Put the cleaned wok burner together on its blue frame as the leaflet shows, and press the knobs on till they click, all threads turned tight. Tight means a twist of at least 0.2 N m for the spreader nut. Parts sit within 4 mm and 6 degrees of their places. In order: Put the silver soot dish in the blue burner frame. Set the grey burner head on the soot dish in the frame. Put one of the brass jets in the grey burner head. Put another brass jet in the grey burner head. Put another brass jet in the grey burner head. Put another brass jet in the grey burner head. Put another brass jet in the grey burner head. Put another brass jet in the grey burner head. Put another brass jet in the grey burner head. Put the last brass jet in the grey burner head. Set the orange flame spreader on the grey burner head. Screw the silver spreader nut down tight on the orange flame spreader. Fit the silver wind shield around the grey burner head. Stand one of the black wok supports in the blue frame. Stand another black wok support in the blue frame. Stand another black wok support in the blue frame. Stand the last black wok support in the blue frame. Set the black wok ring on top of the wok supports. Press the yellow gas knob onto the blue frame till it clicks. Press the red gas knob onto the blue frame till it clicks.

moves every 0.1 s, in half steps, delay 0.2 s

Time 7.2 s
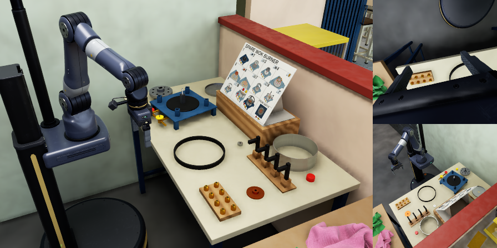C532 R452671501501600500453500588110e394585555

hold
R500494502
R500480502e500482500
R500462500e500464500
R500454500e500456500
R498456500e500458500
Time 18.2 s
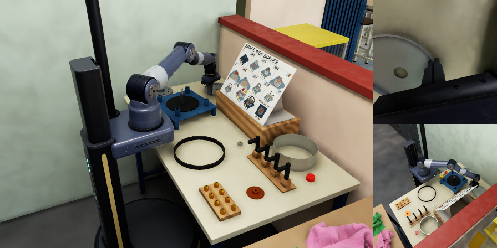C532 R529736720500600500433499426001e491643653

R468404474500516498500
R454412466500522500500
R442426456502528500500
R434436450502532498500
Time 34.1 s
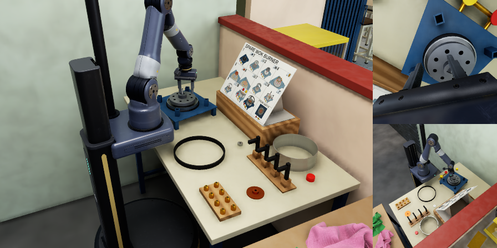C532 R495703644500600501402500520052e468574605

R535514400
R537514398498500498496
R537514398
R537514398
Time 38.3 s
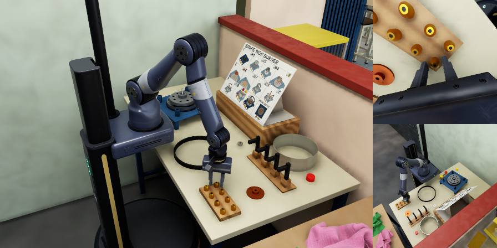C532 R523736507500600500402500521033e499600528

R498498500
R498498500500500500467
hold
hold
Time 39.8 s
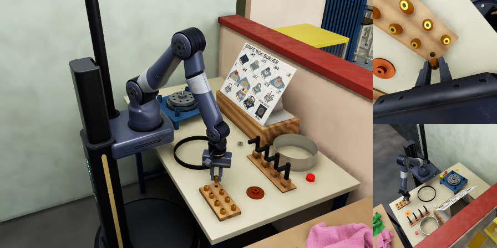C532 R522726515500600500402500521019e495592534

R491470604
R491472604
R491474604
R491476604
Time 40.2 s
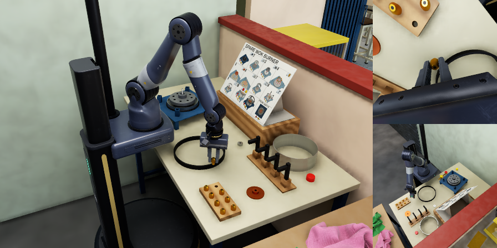C532 R520720537500600499402500521019e494584549

R489476604
R487474602
R485474604
R485474606
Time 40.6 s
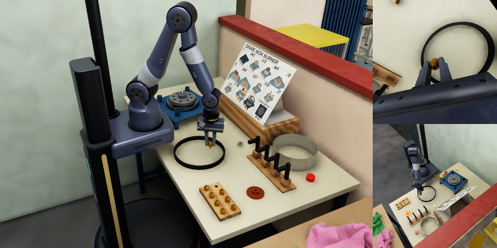C532 R518715557500600500402500521019e490578564

R483474604
R481474602
R479474604
R477476602
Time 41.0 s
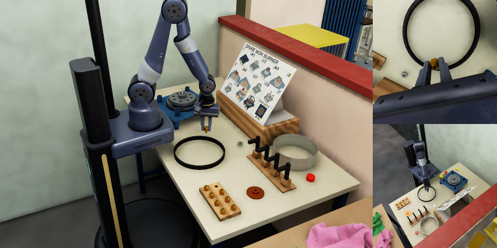C532 R514710580500600500402500521019e482574577

R477476600502500500500
R475474602
R473474602
R471474602502500500500
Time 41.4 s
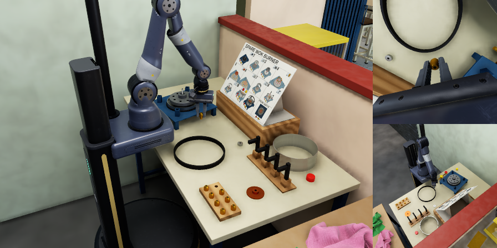C532 R508704604500600500402500521019e473571586

R471474602
R469474602
R467476598
R467476598
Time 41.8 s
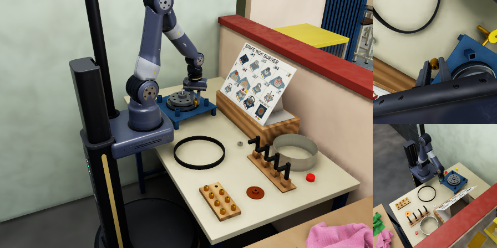C532 R502699624501600500402501520019e467570593

R465474600
R463474598
R461476598502500500500
R461478598
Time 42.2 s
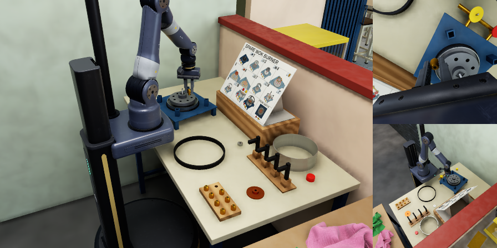C532 R494693645500600500402500520019e463571599

R459484598
R459496598
R462520592
R466546580
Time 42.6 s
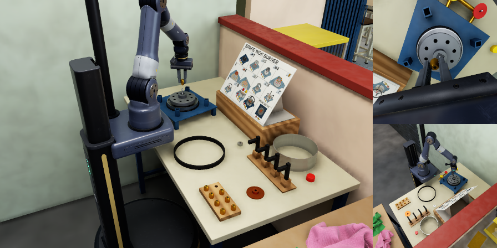C532 R485690666500600500402500520019e461574609

R476568556
R488576530
R496564512
R498544502
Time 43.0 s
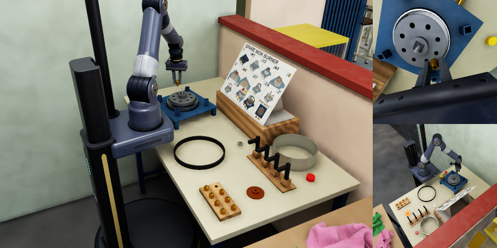C532 R480704679500600500402500520019e462583625

R500522498
hold
hold
hold
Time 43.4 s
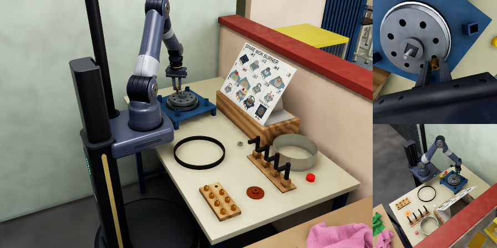C532 R479710679500600501402500520019e464586629

hold
hold
R500498496
hold
R500498496
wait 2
R500502496
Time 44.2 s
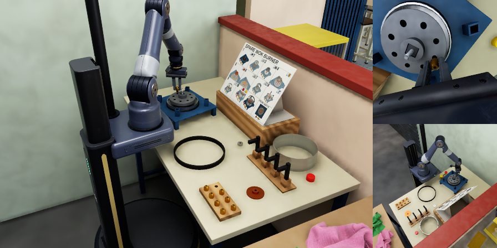C532 R479710679500600501402500520019e463586628

R500508494
R500512496
R500512496
R500512498
R500512498
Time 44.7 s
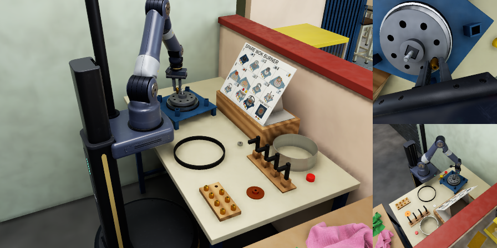C532 R480712679500600501402500520019e464587629

R500512498
R500510498
hold
R500500498
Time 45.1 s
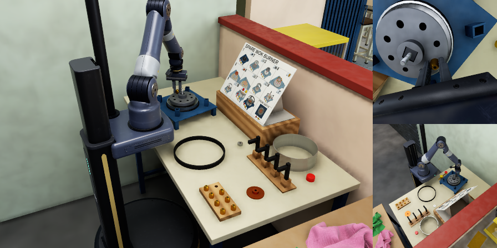C532 R480715679500600501402500520019e465588631

hold
hold
R500498498500500500510
R500498498500500500507
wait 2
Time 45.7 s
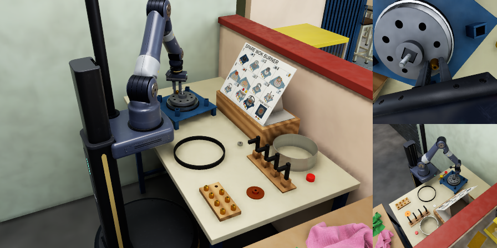C532 R480715679500600501402500520027e465589631

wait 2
R500480498
R500458498
R500438496
R502426490
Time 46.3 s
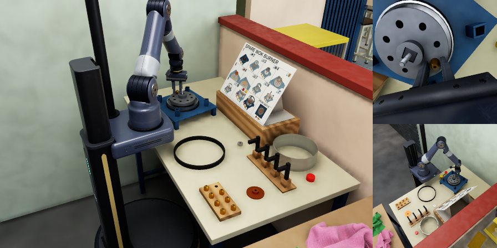C532 R480711679500600501402500520026e464586629

R510418470500502500500
R518420448498504500500
R526442424498506500500
R532468408500506500500
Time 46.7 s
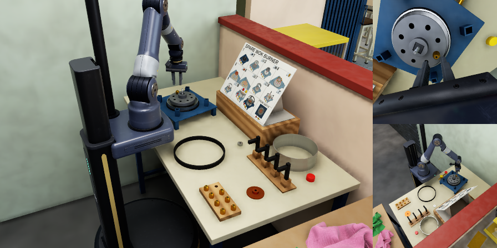C532 R481696674500600501402500521026e461577615

R537492402500504500500
R537508400500506500500
R535518398498506500500
R533520396498506500500
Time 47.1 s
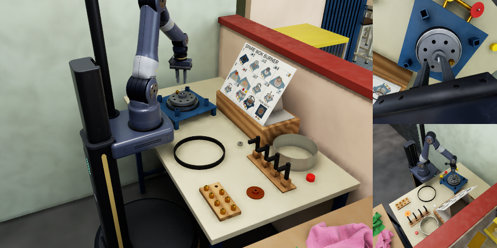C532 R488691655500600501403500525026e461572601

R533522398500506500500
R533522398500506500500
R531522396498506500500
R529522394498506500503
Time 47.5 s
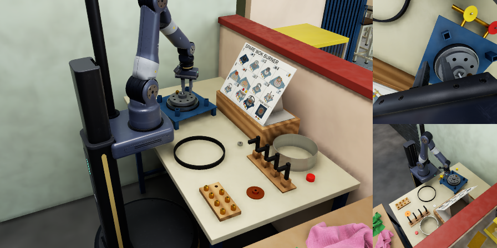C532 R495696633500600501405499530026e463570593

R527520396
R525520398498504498500
R523522396498506498500
R523522394498506500500
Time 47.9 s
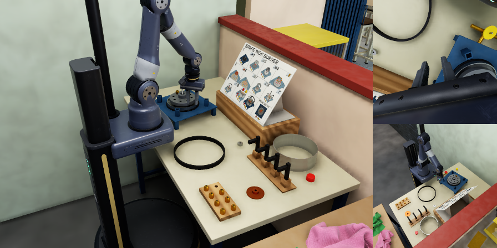C532 R501700611499600501406499533029e466569586

R521522394500506500500
R519522394498506500500
R517522394498506500500
R517524394498506498500
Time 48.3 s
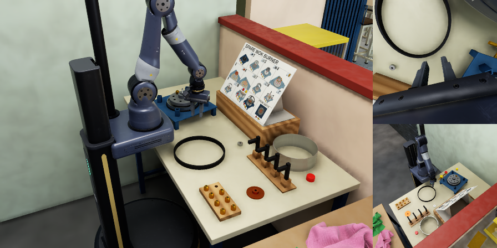C532 R506706586499600501408499539029e473570579

R515524394498506498500
R513522394498506500500
R511522392498506500500
R511522394498506500500
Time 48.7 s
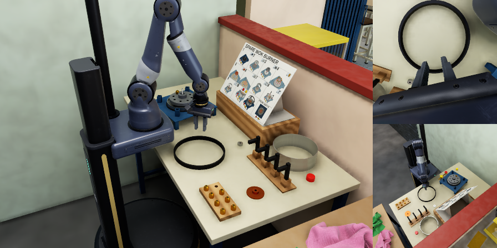C532 R509710563500600501410499543029e481573568

R509522394498504500500
R507524392498504500500
R505524392498506500500
R503524392498506500500
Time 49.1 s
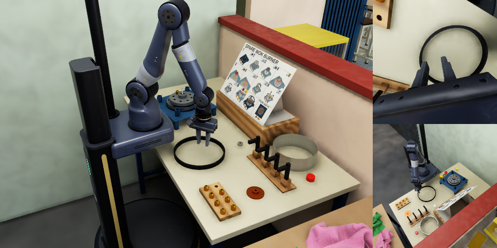C532 R511715543500600501411499546029e485578553

R503524392498506500500
R503524394498506500500
R503526400498506500500
R500528414498504500500
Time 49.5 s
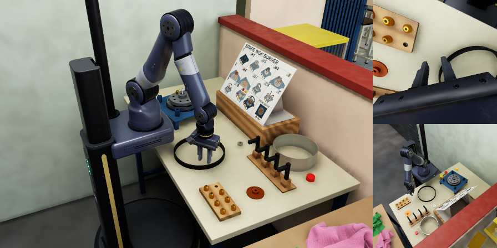C532 R512720517500600501414500551029e487584538

R502526436
R502522460498502500500
R500512482
hold
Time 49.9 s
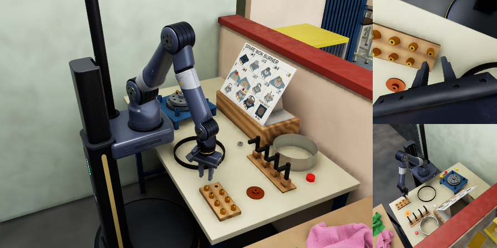C532 R512726502500600501415500552029e488591528

hold
hold
hold
hold
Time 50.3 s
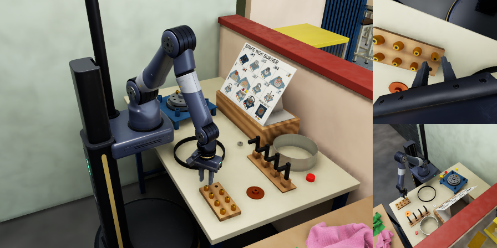C532 R512726502500600500415500553029e488591528

R500500504
hold
R500500502
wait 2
R500512500
R500526500
R500534500
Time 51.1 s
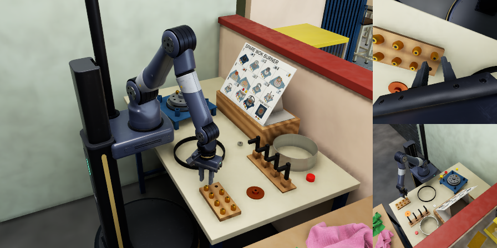C532 R512727502500600500415500553029e489592527

R500536500
R500532500
R498524502
R498512502
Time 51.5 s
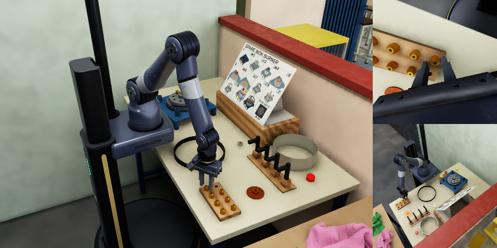C532 R512734502500600500415500553029e492598523

hold
hold
R500500502500500500471
hold
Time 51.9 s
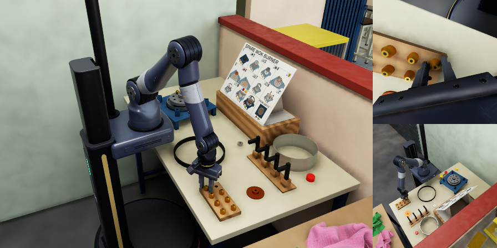C532 R512736502500600500415500553029e493599523

hold
hold
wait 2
R500478500
R500458506
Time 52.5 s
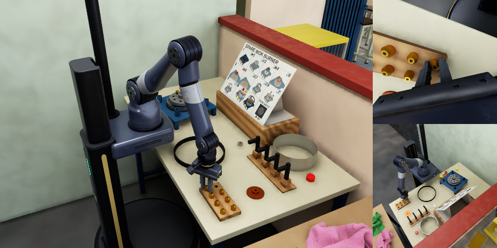C532 R512737502500600500415500553019e493599523

R500450532
R502456562
R504464588
R505470604
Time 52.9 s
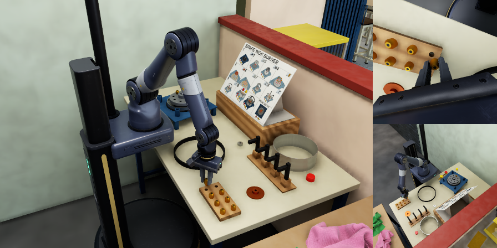C532 R512726511500600500415500553019e490591530

R505474608
R503476610
R501478610
R501478610
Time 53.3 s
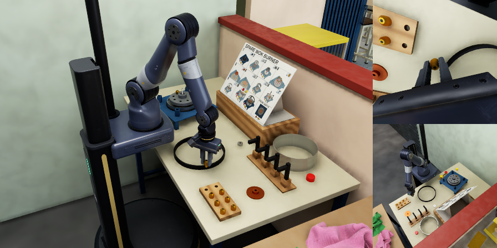C532 R513722532500600499415500553019e491583546

R501478608
R501478610
R497478608
R495478608
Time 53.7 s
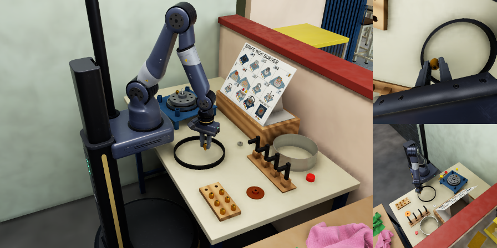C532 R513717556500600499415500553019e490578562

R493478612
R493478610
R491478608
R489478608
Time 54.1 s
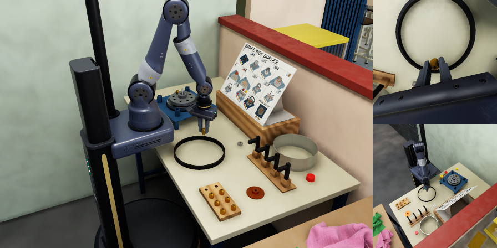C532 R512712582500600500415500553019e484574577

R487478610
R485478610
R485478610
R483478608
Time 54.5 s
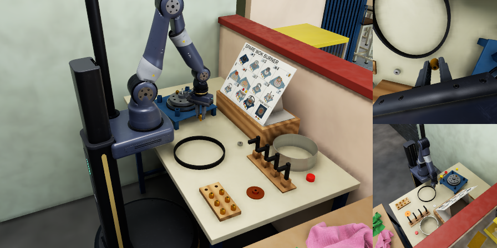C532 R509708603500600500415500553019e477573588

R481478608
R479478610
R477480610500500500500
R475480608
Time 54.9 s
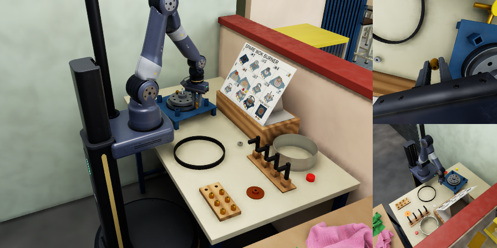C532 R504703626500600500415500553019e472573597

R473478608
R473478606
R471480606
R471484604
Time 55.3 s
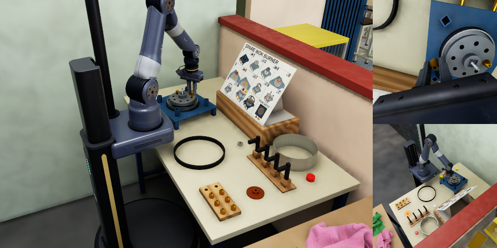C532 R498698652500600499415500553019e468575606

R469494606
R469510602502500500500
R476538584
R484558558
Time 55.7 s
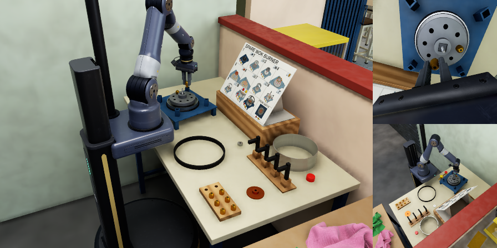C532 R492697672500600499415500553019e467580618

R492558530
R498542508
R500522498
hold
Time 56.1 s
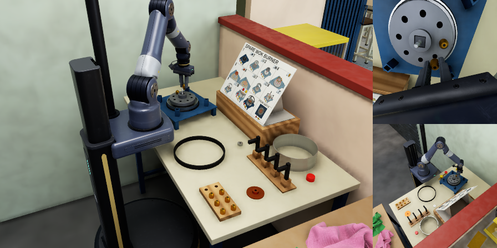C532 R489709681500600500415500553019e468588629

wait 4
R500498496
hold
R500498496
hold
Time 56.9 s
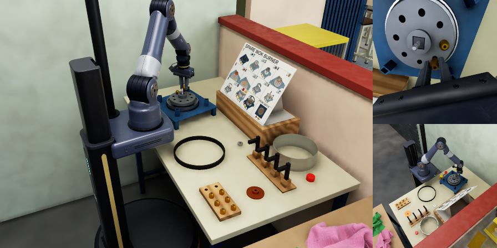C532 R489710680500600500415500553019e469588629

hold
R500502498
R500508500
R500512500
R498512498
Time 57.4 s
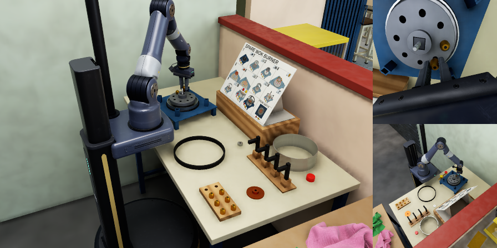C532 R489711680500600500415500553019e469588630

R498510496
R500510496
R500512498
R500512498
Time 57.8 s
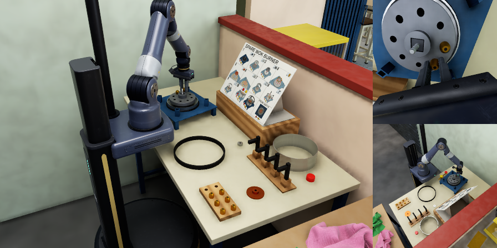C532 R489714680500600500415500553019e469590631

hold
hold
hold
R500498498502500500510
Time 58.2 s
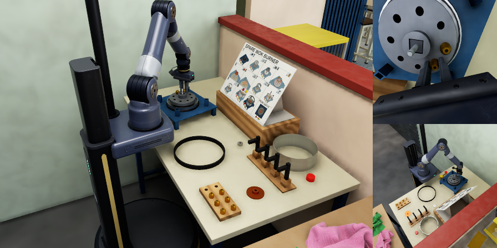C532 R489715680500600500415500553019e470591632

R500498498502500500507
hold
hold
hold
hold
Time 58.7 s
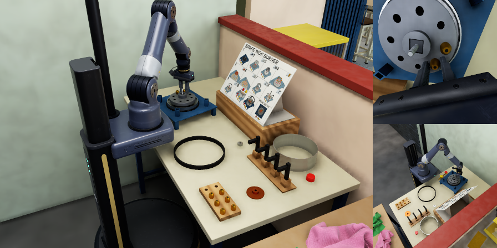C532 R489715680500600501415499553026e470591632

R500480498
R500458496
R502438492
R504430480498502500500
R508434452498504500500
R514448420500504500500
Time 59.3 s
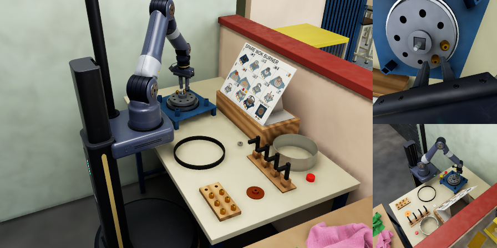C532 R490705679500600501415499553026e467584625

R521470400500504500500
R521494394500506500500
R521508394500506500500
R521512394500506500500
